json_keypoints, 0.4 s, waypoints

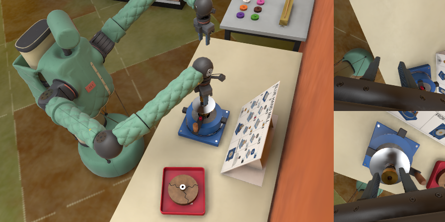R 827 4 228, 0 0 -100, 63 -77 0, 46. L 713 342 282, 0 0 -100, 87 -49 0, 44. Base. Camera 1124 -789 1288, -33 50 -80, 91 40 -12
{"right": {"points": [827.2, 4.2, 347.6, 806.4, 29.8, 227.5, 848.4, -21.4, 227.6]}, "left": {"points": [713.1, 341.6, 401.7, 741.5, 326.0, 281.8, 685.3, 357.6, 281.7]}, "base": [0.0, 0.0, 0.000]}

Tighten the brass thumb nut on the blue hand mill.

{"right": {"points": [827.6, 3.9, 347.7, 815.2, 20.1, 227.7, 840.2, -12.6, 227.7]}}
